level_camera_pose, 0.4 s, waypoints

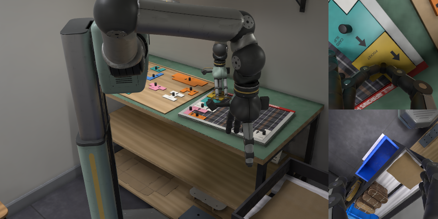R 180 534 776, 0 100 0, -3 0 100, 126, tips 0 -75 145, 23 74 147, 0 74 147, -23 74 147. L 247 829 1692, -2 100 -4, -7 4 100, 7, tips 0 13 144, 23 -87 142, 0 -12 146, -23 -78 145. Base. Camera 873, -2 48 88, 100 5 0
R545633444500600500497500600126t500500500i500500500m500500500r500500500 L562707673498600496493504600007t500500500i500500500m500500500r500500500 B500500500

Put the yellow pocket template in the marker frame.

L561708673498600496493504600000t500480489i500498499m500532481
